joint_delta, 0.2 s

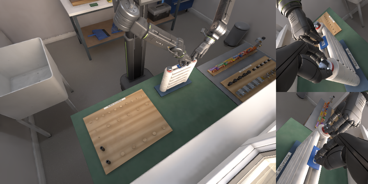R joints 82 26 -115 85 106 -28 -33, 505 -13 1016, 0 -1 -100, 20 98 -1, 0, tips 12 36 103, 20 39 104, 4 37 102, -8 36 47, -18 35 43. L joints 84 38 -115 88 118 -32 -51, 506 95 1029, 0 0 -100, -17 99 0, 21, tips 18 -23 104, 21 -58 105, 4 -55 105, -9 -36 47, -19 -35 43. Torso joints 926. Base. Camera 885 -583 1642, -46 29 -84, 51 86 2

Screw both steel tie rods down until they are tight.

R496500504498499500497500t502516494i498494497m500497498r500500500l500500500 L506499492503491510521485t491467484i496520493m500513494r500501500l500500500 B500500500
